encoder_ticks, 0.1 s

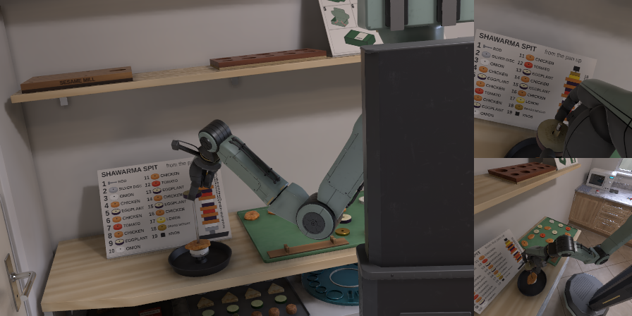R joints -70 25 107 -25 -97 61, 359 568 1104, -3 36 -93, 100 9 0, 29, tips 22 23 132, 21 89 133, 8 53 77, -13 51 68. Torso joints 748. Base. Camera -1034 226 1617, 95 13 -28, 11 -99 -9
1251,2334,3265,1761,946,2740,29,22,23,132,21,89,133,8,53,77,-13,51,68,748,0,0,2048

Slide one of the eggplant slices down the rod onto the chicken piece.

1251,2297,3231,1762,1012,2772,26,22,26,132,22,87,133,8,53,77,-13,52,68,748,0,0,2048
